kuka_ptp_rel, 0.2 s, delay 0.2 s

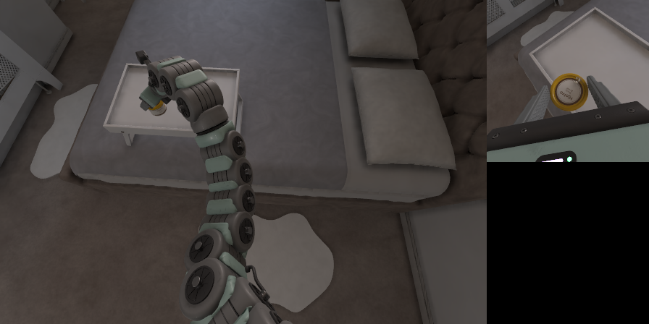R joints -31 16 28 19 -116 31 -23, 802 176 107, 45 45 -77, 70 -71 -1, 71. Torso joints 315. Base. Camera 274 -15 677, 35 -9 -93, -26 -97 0

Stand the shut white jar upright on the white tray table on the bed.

PTP_REL {A1 -4.14, A2 0.66, A3 -0.18, A4 -2.42, A5 -6.60, A6 -2.12, A7 1.38}
GRIP(58.0)
